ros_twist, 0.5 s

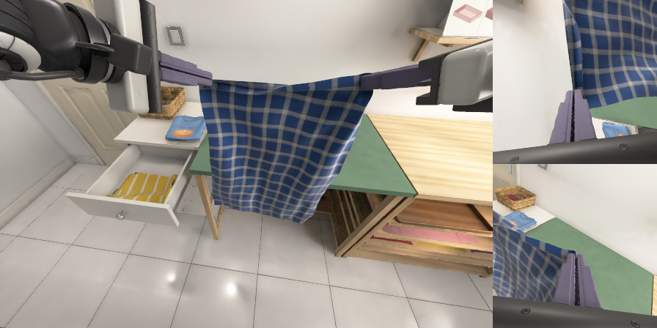R 477 -220 1220, 87 23 -44, 32 -94 15, 2. L 519 84 1209, 77 -45 -44, -46 7 -88, 2. Base. Head 0 45. Camera 151 0 1340, 71 0 -71, 0 -100 0

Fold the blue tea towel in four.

right_twist: {linear: {x: 0.000, y: 0.000, z: 0.000}, angular: {x: 0.00, y: 0.00, z: 0.00}}
right_gripper: {position: 0.000}
left_twist: {linear: {x: 0.000, y: 0.000, z: 0.000}, angular: {x: 0.00, y: 0.00, z: 0.00}}
left_gripper: {position: 0.000}
cmd_vel: {linear: {x: 0.000, y: 0.000}, angular: {z: 0.000}}
head: {pan: 0.00, tilt: 0.00}
